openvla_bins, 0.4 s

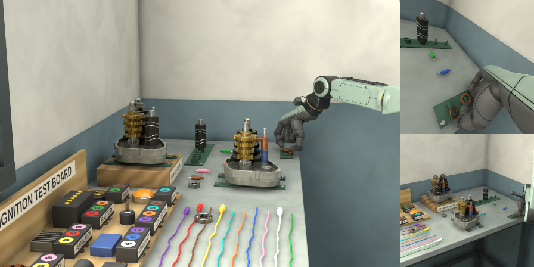R 291 56 1899, -15 98 13, -45 -18 88, 25, tips 22 26 129, 22 87 131, 8 53 90, -14 48 80. Base. Camera 457, 0 -98 -21

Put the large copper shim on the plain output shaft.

128 129 128 128 128 128 52 128 130 128 128 127 128 128 128 128 128 128 128 128 128 128
